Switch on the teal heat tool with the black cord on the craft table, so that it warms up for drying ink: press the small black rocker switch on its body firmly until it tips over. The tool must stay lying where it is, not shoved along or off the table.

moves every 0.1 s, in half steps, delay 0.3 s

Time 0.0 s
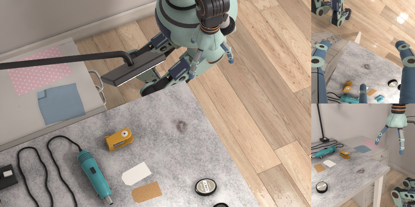C558 R542816491500600500542500409142t500418647i571541647m429541647e513722566

hold
Rt500508503i497498502m503498502
Rt500537510i482492507m517490507
Rt500569507i462482510m536479510
Rt500589489i452477507m546473507
Rt500576476i457478502m541475502
Rt500544479i474486499m525485499
Ri492496499m507496499
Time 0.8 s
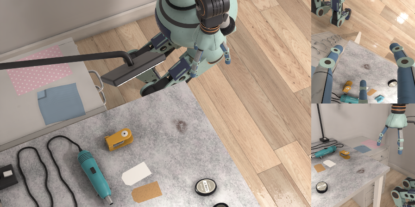C558 R542816491500600500542500409100t500455657i555533653m445532653e513722566

Rt500505496i498499499m501500499
Rt500498501i497497491m506497492
Rt500485509i496494475m506497474
Rt500476512i502497458m503499459
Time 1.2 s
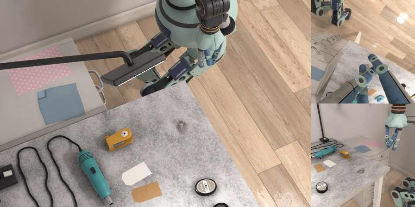C558 R542816491500600500542500409030t500529634i515513656m482509656e513722566

Rt500476510i507501464m494504463
hold
Rt500489505i502503493m498503492
Rt500495501i502501496m498502497
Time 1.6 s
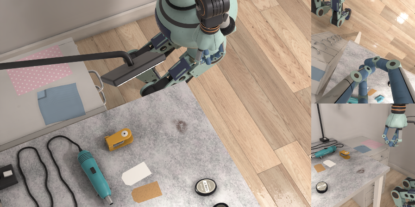C558 R542816491501600500542500409015t500522638i511506633m489504633e513722566

Rm499501498
R489500491498498500500
R473500475496496502500
R452500454493492505500
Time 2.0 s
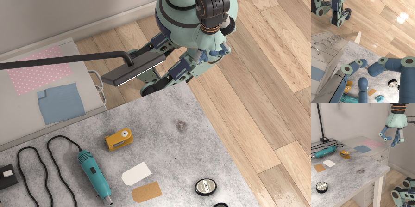C558 R542816491501600500542500409010t500502646i516509610m484509610e513722566

R433500436489488507500
R422502429487486510500
R420502427487486510500
R420502425487486508500
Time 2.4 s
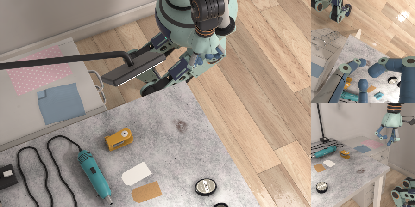C558 R536816486499600497545498411010t500500646i517509608m484510608e512723564

R418504426487488510500
R418506426487488510500
R418506426489488509500
R416506424489488507500
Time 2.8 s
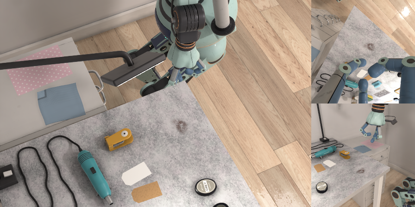C558 R519817470494599488554493416010t500500646i517509608m484510608e510725558

R420508425487488508500
R420510425487488510500
R418512426489488509500
R418514424489490507500
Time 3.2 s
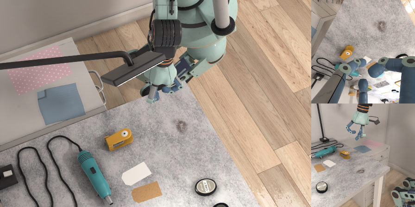C558 R501818453490597479562490422010t500500646i517509608m484510608e507731548

R418518426489490507500
R420522425489490507500
R422526425489490505500
R422532427491492505500
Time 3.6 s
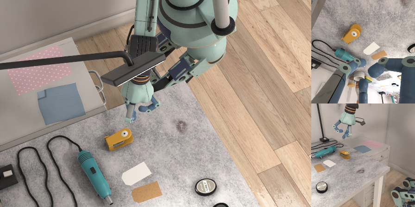C558 R484820437487595471569487428010t500500646i517509608m484510608e502739538

R423538431491494505500
R434544438493494505500
R443550445493494505500
R458548459
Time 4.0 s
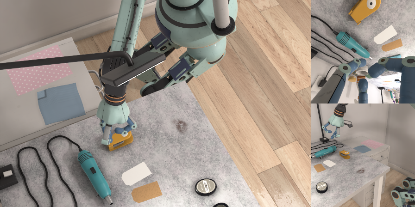C558 R467825420486592464574486434010t500500646i517509608m484510608e495753526

R475540475496498502500
R488526487
R495512495
hold
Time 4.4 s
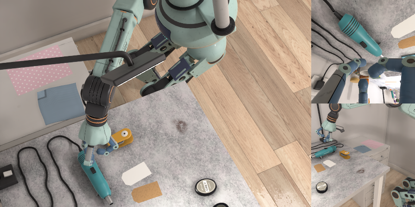C558 R454835409485591460577485438010t500500646i517509608m484510608e490770516

hold
R502500500
R506510501
R511518505
R511522505
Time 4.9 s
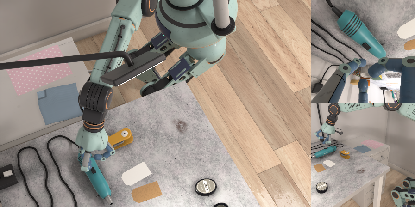C558 R452839407485590459577485438010t500500646i517509608m484510608e490773514

R509522505
R504520501
R502516500
R500514500
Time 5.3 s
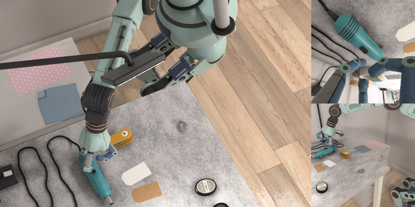C558 R454842408485590459577485438010t500500646i517509608m484510608e490772515

R500514500
R500512500
R500510500t500500501
hold
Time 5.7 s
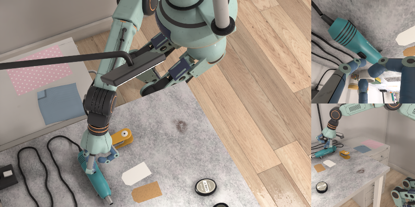C558 R455845408485590459577485438010t500500646i517509608m484510608e490772515

Rt500498502
hold
Rt500496502
R500502500
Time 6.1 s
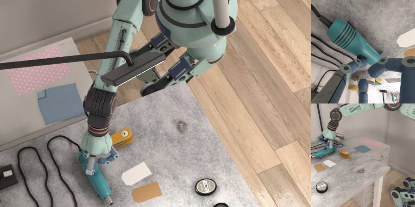C558 R455847408484590459577485438011t500502645i517509608m484510608e490773514

R500486500t500496503
R500464502t500495503
R503438506t500499501
R505424511t500501499
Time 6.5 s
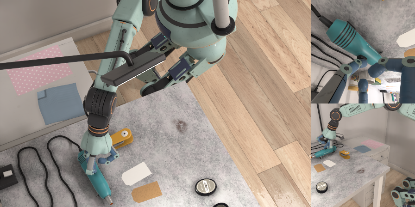C558 R455847408485590459577485438011t500502646i517509608m484510608e490773514

R509426521
R510436529t500501499
R510456529
R507476521
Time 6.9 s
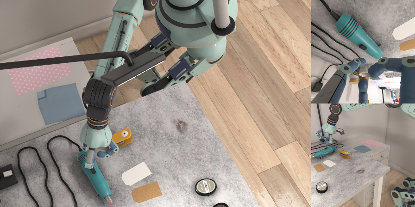C558 R455835409485590459577485438010t500499648i517509608m484510608e491768517

R503490512
hold
hold
hold
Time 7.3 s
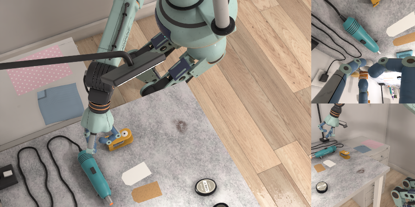C558 R457825415484590459577485438010t500500647i517509608m484510608e492758523

hold
hold
hold
hold
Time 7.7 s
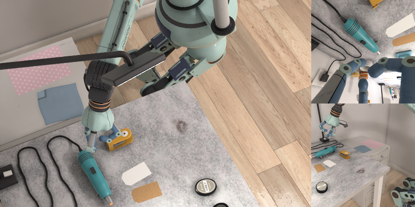C558 R458825415485590459577485438010t500500647i517509608m484510608e492757523

hold
hold
hold
hold
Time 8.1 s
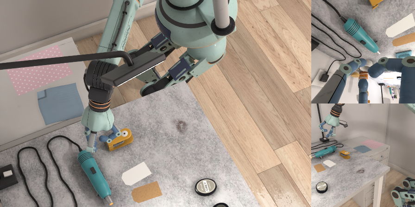C558 R458825415485590459577485438010t500500647i517509608m484510608e492757523

hold
hold
hold
hold
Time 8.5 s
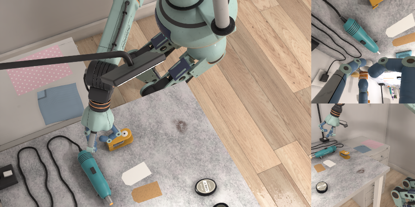C558 R457825415485590459577485438010t500500647i517509608m484510608e492757523

hold
hold
hold
hold
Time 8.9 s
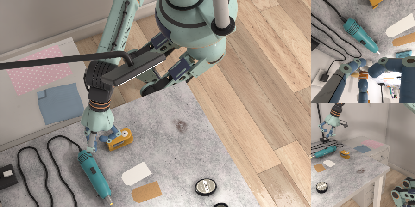C558 R457825415485590459577485438010t500500647i517509608m484510608e492757523

done
